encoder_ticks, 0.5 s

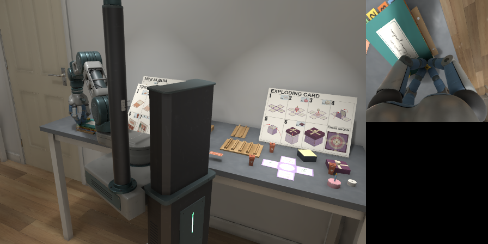R joints -12 22 44 72 0 64 -48, 698 -57 52, 0 0 -100, 80 60 0, 12, tips 0 -14 157, 15 0 157, 0 17 158, -16 0 157. Torso joints 582. Base. Camera -690 555 557, 65 -68 -33, -72 -70 3
1917,2301,2551,2862,2049,2775,1504,12,0,-14,157,15,0,157,0,17,158,-16,0,157,582,0,0,2048

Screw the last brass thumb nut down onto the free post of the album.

1857,2375,2571,2829,2052,2795,2228,0,0,-7,154,3,0,151,0,2,151,-3,0,151,582,0,0,2048
